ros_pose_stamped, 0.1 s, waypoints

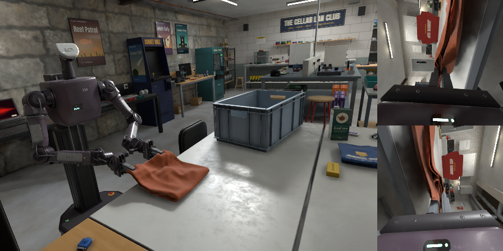R 649 -92 78, 99 3 -10, 10 0 99, 7. L 640 119 76, 99 3 -10, -10 0 -99, 8. Base. Camera 1481 -698 589, -58 76 -30, 81 59 -8
right_pose: {position: {x: 0.6489, y: -0.0917, z: 0.0778}, orientation: {x: 0.518, y: 0.532, z: 0.480, w: 0.466}}
right_gripper: {position: 0.0067}
left_pose: {position: {x: 0.6395, y: 0.1189, z: 0.0760}, orientation: {x: -0.531, y: 0.519, z: -0.467, w: 0.481}}
left_gripper: {position: 0.0081}
base: {forward: 0.0000, left: 0.0000, turn_left: 0.000}

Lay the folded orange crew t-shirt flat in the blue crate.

right_pose: {position: {x: 0.6520, y: -0.0925, z: 0.0976}, orientation: {x: 0.533, y: 0.547, z: 0.464, w: 0.449}}
right_gripper: {position: 0.0046}
left_pose: {position: {x: 0.6436, y: 0.1202, z: 0.0968}, orientation: {x: -0.547, y: 0.532, z: -0.452, w: 0.462}}
left_gripper: {position: 0.0082}
